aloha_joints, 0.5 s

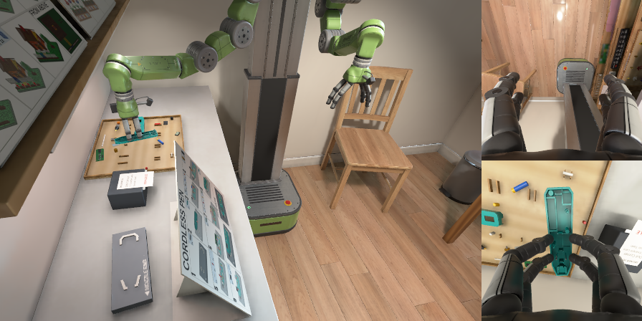R joints 65 16 38 44 139 121 59, 297 -664 140, 0 0 -100, 97 25 0, 23, tips 18 -19 146, 18 19 146, -18 19 146, -18 -22 146. L joints -5 -58 92 83 111 158 -153, 348 172 258, 0 0 -100, 0 -100 0, 126, tips 18 74 147, 18 -74 147, -18 -74 147, -18 74 147. Torso joints 830. Base. Camera 1217 -458 734, -75 18 -63, 19 98 5
[-0.091, -1.019, 1.599, 1.452, 1.944, 2.755, -2.678, 1.00, 0.018, 0.074, 0.147, 0.018, -0.074, 0.147, -0.018, -0.074, 0.147, -0.018, 0.074, 0.147, 1.137, 0.287, 0.655, 0.771, 2.418, 2.115, 1.024, 0.18, 0.018, -0.019, 0.146, 0.018, 0.019, 0.146, -0.018, 0.019, 0.146, -0.018, -0.022, 0.146, 0.830, 0.000, 0.000, 0.000]

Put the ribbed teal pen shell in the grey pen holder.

[-0.092, -1.008, 1.599, 1.437, 1.944, 2.756, -2.678, 1.00, 0.018, 0.074, 0.147, 0.018, -0.074, 0.147, -0.018, -0.074, 0.147, -0.018, 0.074, 0.147, 1.133, 0.298, 0.645, 0.764, 2.420, 2.109, 1.034, 0.06, 0.018, -0.015, 0.144, 0.018, 0.011, 0.143, -0.018, 0.011, 0.143, -0.018, -0.013, 0.144, 0.830, 0.020, -0.001, 0.002]
